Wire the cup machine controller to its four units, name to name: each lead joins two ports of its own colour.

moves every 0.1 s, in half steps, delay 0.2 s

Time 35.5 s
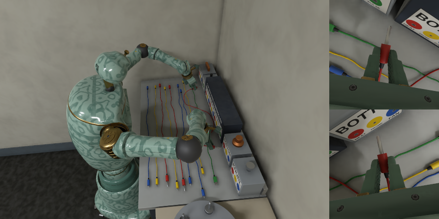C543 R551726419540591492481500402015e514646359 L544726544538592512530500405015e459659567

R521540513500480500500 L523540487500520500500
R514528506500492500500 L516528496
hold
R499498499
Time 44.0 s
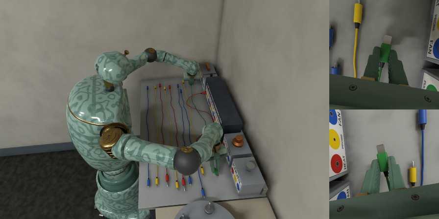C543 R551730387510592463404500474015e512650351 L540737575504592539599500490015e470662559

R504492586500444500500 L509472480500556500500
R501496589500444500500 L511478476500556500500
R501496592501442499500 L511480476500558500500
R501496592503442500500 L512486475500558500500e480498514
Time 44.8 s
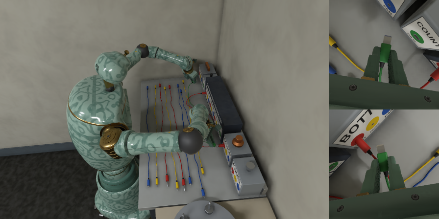C543 R552725424535592483458500409015e517646369 L545727566532592523557501418015e458659568

R513520573500446500500 L519518485499554499500
R523536547500464500500 L520524489500542500500
R528544524501484499500 L519528494500528500500
R518532508 L513518496
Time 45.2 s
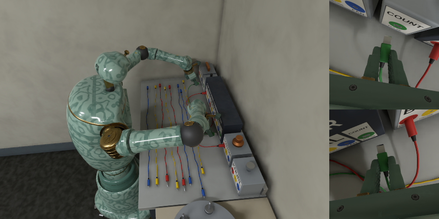C543 R554726442539592499499499400015e518648377 L549730562539592507519500402015e457664568

L503504500501504499500
R500498497500500500500
hold
hold
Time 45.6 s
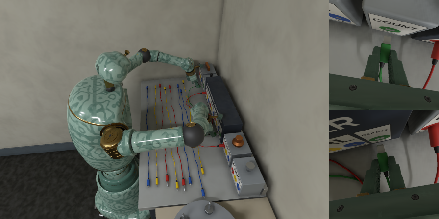C543 R558733445540592502506500400015e520653380 L552734561540592502506500400015e459667567

R499500499
L499498499
hold
R499500499 L500498497
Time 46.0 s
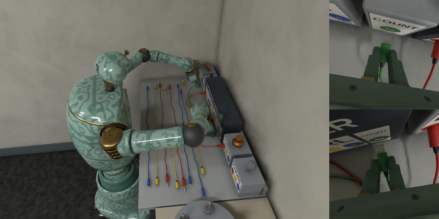C543 R558733445540592502506500400015e519653380 L552734561540592502506500400015e459667567

hold
R499498499
R499498499
hold
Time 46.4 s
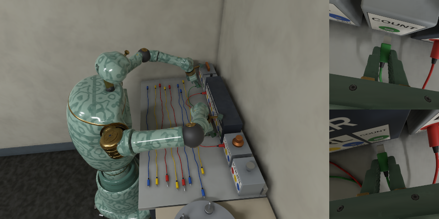C543 R558733445540592502506500400015e520653380 L552734561540592502506500400015e459667567

R503498500 L503498500
R508496500501498499500 L508498500500502503500
R511496500 L511498500
R508498500 L508498500
R506500500 L506498500
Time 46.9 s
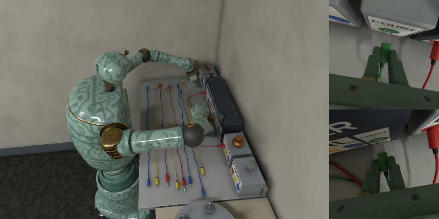C543 R559733445540592503507500400015e519653380 L553734561539592502505500400015e461667566

R506498500 L506498500
R511498500 L513498502
R520500501 L518498502
R527498499 L527498502
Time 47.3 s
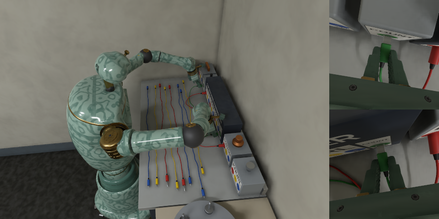C543 R561733445540592503507500400015e520653380 L555734561539592502505500400015e462667565

R531500501 L532500502
R534500501 L532500502
hold
R517500501 L516500502
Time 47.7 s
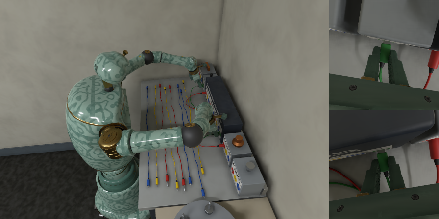C543 R563732445538592503507500400015e520655381 L556734561536593501504500400015e466668562

R506500500 L507500502e491490508
R501500499 L501500501
hold
L503498500
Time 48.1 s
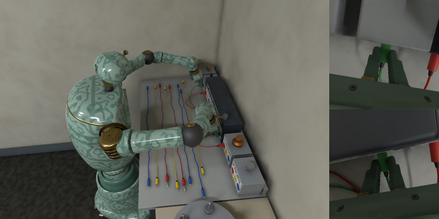C543 R564733445539592503507500400015e520655381 L557734561537593502505500400015e466668562

L504498499
hold
R500500500500500500500 L500500500500500500500
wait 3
R500500500500500500510 L500500500500500500510
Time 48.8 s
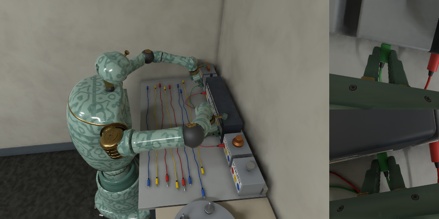C543 R564733445539592503507501400015e520654381 L558734561538592502505500400015e466667563

R500500500500500500508 L500500500500500500508
hold
L499498499
R494490497500502500500 L494488500500498500500
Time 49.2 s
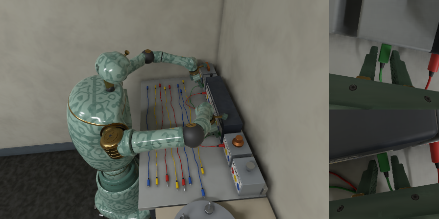C543 R564733445539592503507500400023e520654381 L558734561538592502505500400023e466667562

R486468494500506500500 L486468502501494499500
R476450487500518500500 L477454505500484497500
R471450475500536500500 L470456512500464500500
R470464459500550500500 L468468519499450501500
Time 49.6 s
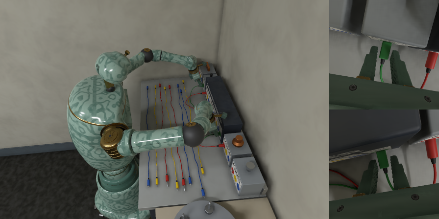C543 R561727444540592501501501400023e519650379 L555728562539592504511500401023e462664565

R472480444500556500500 L468480527500446500500
R471492434500556500500 L465488533500446500500
R470496430500556500500 L462492538500444500500
R468500428499556501500 L460498543500444500500e493482504
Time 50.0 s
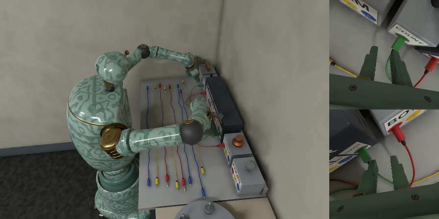C543 R556722435538592488468501405023e518645377 L549724567535592517543500410023e459660567

R468502428499556501500 L460500543500446500500
R468502425499558501500 L459500541500446500500
R467502427499558501500 L459504541499444501500
R467504430500556500500 L461506540499444501500
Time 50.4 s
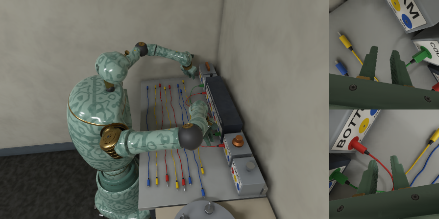C543 R549722419529592474432501427023e516644370 L541723576526592530575500434023e457656568

R470508433500554500500 L462512536501446501500
R468516437499554501500 L465518530501446501500
R469528444499556501500 L468528527500446500500
R472538452500550500500 L472534523500450500500
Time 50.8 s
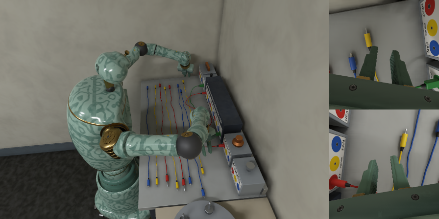C543 R542724404516592464408501461023e514644362 L533725584511592537595500470023e456656569

R476542460500536500500 L474538519500462500500
R481536468500522500500 L481530512501476499500
R491518484 L490516507
R497504497 L497504503500498500500
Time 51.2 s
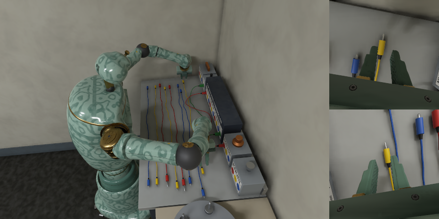C543 R537732395503592461400500493023e513650355 L527733589499592539600500503023e459658567

hold
hold
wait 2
R500498500 L500498500
R501498501
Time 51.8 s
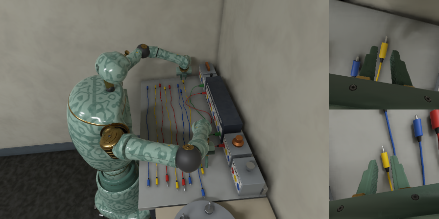C543 R536733394502592461400500495023e513652353 L526734589498592539600500505023e459659567

hold
hold
R499520499 L500524500e509506495
R499540496 L501544501
R500540497 L501544501
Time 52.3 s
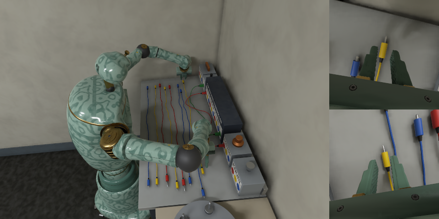C543 R537733394502592461400500495023e513652354 L526734589498592539600500505023e459659567

R500524500 L500528500
R506510500500500500500 L499512499
R510504499
R508506500
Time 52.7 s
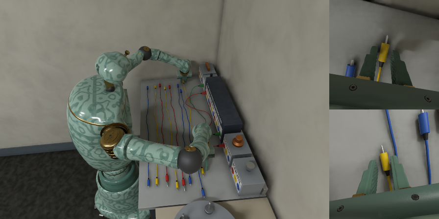C543 R537741394502592461400500495023e514657355 L527743590498592539600500505023e461663566

R503508500
hold
hold
R500500500500500500477 L499502501500500500477
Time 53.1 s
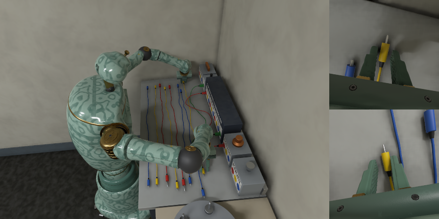C543 R538742394502592461400500495023e515657356 L527743590498592539600500505023e461663566

hold
hold
hold
hold
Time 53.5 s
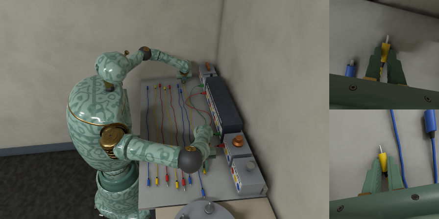C543 R538742394502592461400500495012e515657356 L527743590498592539600500505011e461663566

hold
R501484504500490500500 L502476493500506500500
R504466510500480500500 L505450482500514500500
R507456513500464500500 L509432469500532500500
R508456514500452500500 L511432459500548500500
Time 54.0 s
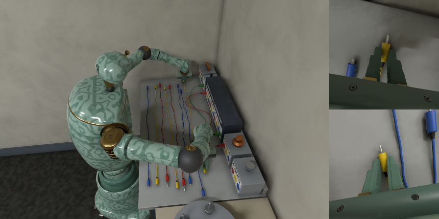C543 R539740394504592461401500490012e515657356 L527740589499592539600500502011e461662566

R511460517500448500500 L517448445500554500500
R515462519500448500500 L525468433500556500500
R518468522500446500500 L529484423499556501500e503490497
R519474523500446500500 L531492416499556501500e510492493
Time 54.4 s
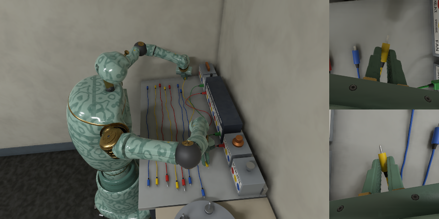C543 R541731398517592465410500456012e513649355 L531728579513592537594500467011e455656569

R525478526500446500500 L530494412500556500500e510498493
R527482529500446500500 L530496412500556500500e516502491
R527490532500448500500 L530496412500556500500e517502489
R530496532501448501500 L530496412499556499500e517504489
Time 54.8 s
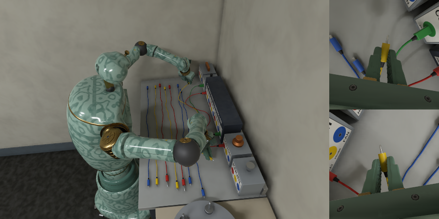C543 R546726403530592474435500424012e512644355 L537726560526592529572501431011e456655568

R530500529503446500500 L530496412499556499500
R529506528501446499500 L530498412500556500500
R526514522500446500500 L534508419500556500500
R526522519500450500500 L536522433499554501500
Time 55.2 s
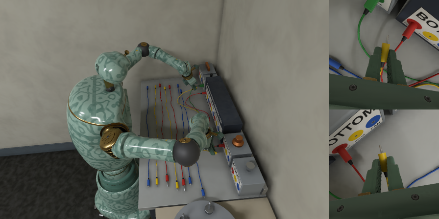C543 R552725410537592488470500405012e512644354 L544725541536592515538501407011e461656565

R526530514501462499500 L537536457499536499500
R524532508501476499500 L533542480499516499500
R514520503500490500500 L519528494
R504506502 L506508500
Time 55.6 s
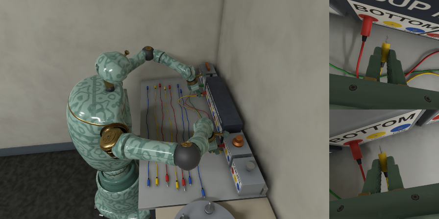C543 R558731413539592501502500400012e512648353 L552731529539592503506500400011e468660561

hold
hold
hold
hold
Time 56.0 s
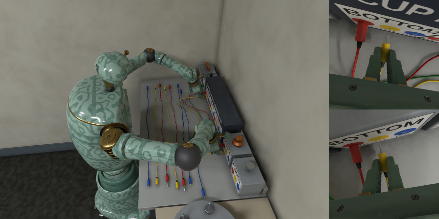C543 R560733414539592502505500400012e513650354 L553734528539592502506500400011e470663559

R506498500500498500500 L506498500
R511496500 L514498500
R514498500 L516498499
R516498502 L516498499
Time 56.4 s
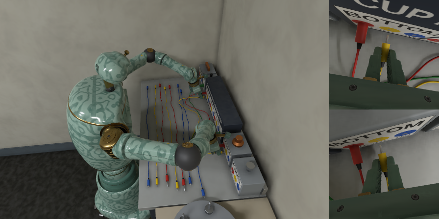C543 R561733414539592502506500400012e513650354 L554734528539592502506500400011e470663559

R520498501 L520498501
R525498501 L524500502
R531500501 L530500502
R534500501 L530500502500500497500
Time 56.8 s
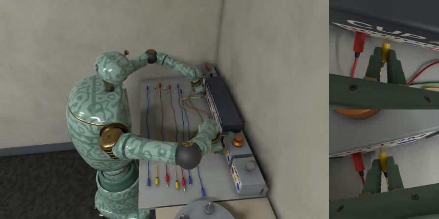C543 R564732414538592502506500400012e513650355 L558733529538592502506500400011e472664556

L527500502
L521500502
R513500502 L513500502
R503500500 L503500500e494490508
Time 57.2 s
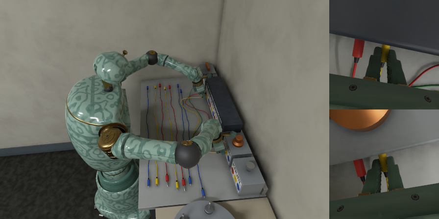C543 R566732414537593502506500400012e514651357 L559733529537593502505500400011e475665554

L501500501
hold
R504500499
hold
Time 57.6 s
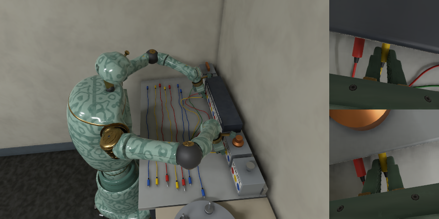C543 R566732414538592502506500400012e514651356 L559734529538592502505500400011e474664555

R500500500500500500500 L500500500500500500500
hold
L500500500
hold
R500500500500500500512 L500500500500500500513
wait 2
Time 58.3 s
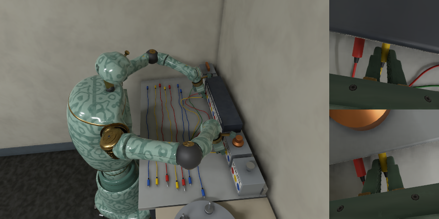C543 R566732414538592502506500400012e514651356 L559734529538592502505500400011e474664555

hold
hold
R492480497500504497500 L492480500501496499500
R482458492500510497500 L483458502501490499500
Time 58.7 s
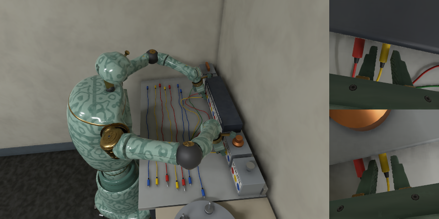C543 R566732414538592502506500400024e514651356 L559734529538592502505500400024e474664555

R474448481500526500500 L471450510500474497500
R467456468500544500500 L463458519500456500500
R465472454500554500500 L459474530499446501500
R465486442500556500500 L458484537500444500500
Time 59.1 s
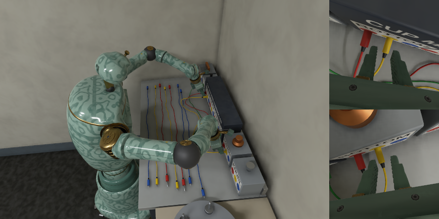C543 R562724411539592497492500400024e512646354 L555726530539592508519500402024e471659557

R464494435500556500500 L452492542500444500500
R463498431500556500500 L449498545501446501500
R461500429499556501500 L449502548500446503500e486480508
R461502429499556501500e483514464 L450502547499444501500e483476508
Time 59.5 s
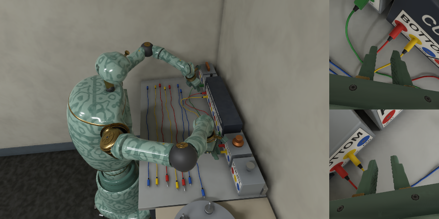C543 R553722397534592480448501415024e508643347 L544723540531592524561500421024e466652561

R460502431499556501500e484520460 L449500545500444500500e486484508
R460502431500556500500 L449502545500444500500e484488509
R460506434500554500500 L451508544500444500500e488496508
R461510438499554501500 L452512540501444501500e488510511
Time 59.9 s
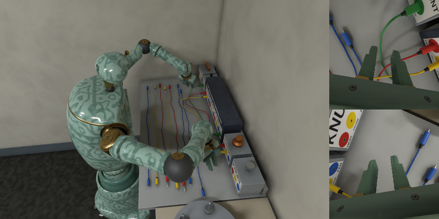C543 R546722384524592470421500439024e505645341 L535723549521592533585500448024e463649562

R464522444499556501500 L454524535501444501500
R466536449499554501500 L461534531500446500500
R470544457499542501500e488540476 L467540526500456500500
R476542465499528499500e488538478 L471538519500470500500
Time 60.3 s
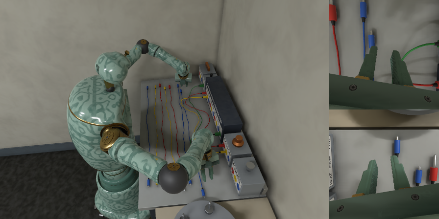C543 R538726371509592463403500477024e500648334 L525727557505592539599500487024e461650565

R482528478499516499500e491524484 L481526512500486500500
L491510505500496500500
hold
hold
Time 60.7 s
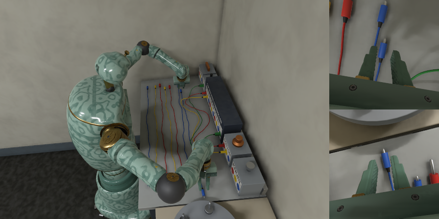C543 R533734365502592461400500496024e497656329 L520735561498592539600500506024e460653565

R499524499500496500500 L499518499
R500546500 L501538499500498500500
R500544500500496500500 L501538499
R500528500 L503524500500500500500
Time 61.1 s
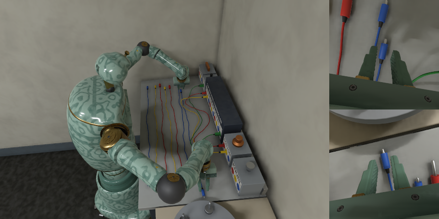C543 R533737365502592461400500494024e498656329 L520737561497592539600500507024e461654565

R497514500 L508510500
L514504500
L511504500
L506508500
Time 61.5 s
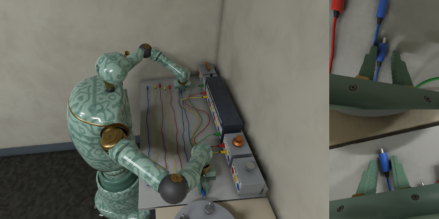C543 R533742365503592461400500493024e499660330 L522742561497592539600500507024e464658564

hold
hold
hold
hold
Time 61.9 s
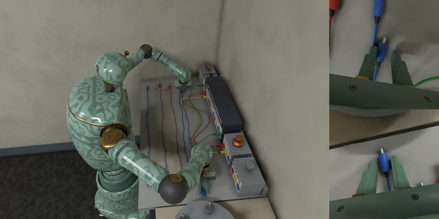C543 R533742365503592461400500493024e499660331 L523742561497592539600500507025e465658563

R500500500501500501477 L500506500500500500475
hold
hold
hold
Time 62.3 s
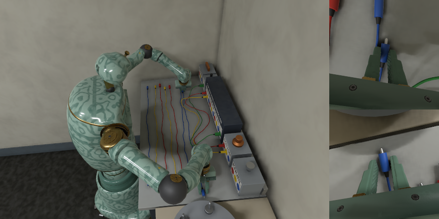C543 R533742365503592461400500492013e499660330 L523742561496592539600501507013e465658563

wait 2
R501478507500494500500 L503482494499508499500
R505456514500482500500 L508458485499518499500
R509444522500466500500 L512440478500534497500
R512444524500454500500 L514438471500548500500
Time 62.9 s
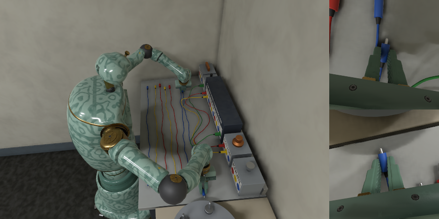C543 R534741365503592462400500491013e499659330 L523741560497592539600501505013e464657563

R517450530500448500500 L519450465500556500500
R523462536500446500500 L528464457500556500500
R528474545500444500500 L534478449500556500500
R532484552500444500500 L539486442500556500500
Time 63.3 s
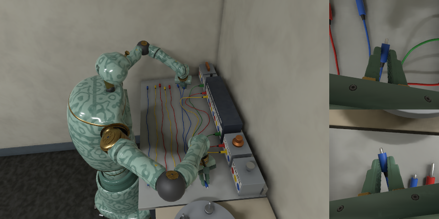C543 R536729371515592465408500460013e498653330 L527729554511592537596500472013e460653565

R534490556500446500500 L540492438500556500500e516500488
R535494558501446501500 L542494436500556500500
R536496559501446501500 L543494435499558499500
R536496559501446499500 L542496433499558499500
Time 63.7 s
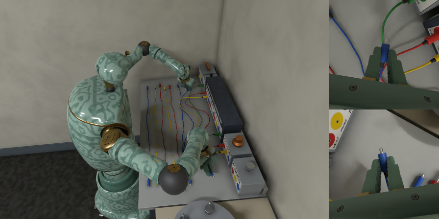C543 R543725381528592473432499426013e501649334 L535726542525592530576501435013e463653563

R535498558501446499500 L540496435499556499500
R534502553503446500500 L540500438499556499500
R534510548501444501500 L540508446500556500500
R534522539500448500500 L541520456501554499500
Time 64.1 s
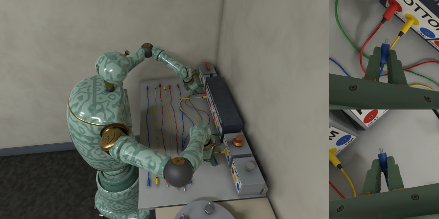C543 R552725396537592489472499404013e505649340 L545725526536592515538500407013e469656559

R535534525501464499500 L539534472500538497500
R531540512501482499500 L534542487499520499500
R518528505 L520528495
R504510502500498500500
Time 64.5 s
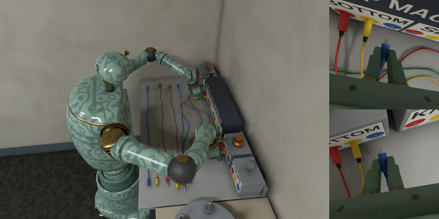C543 R560730403538592501504500400013e508653343 L554731518539592502506500400013e474663555

hold
hold
hold
hold
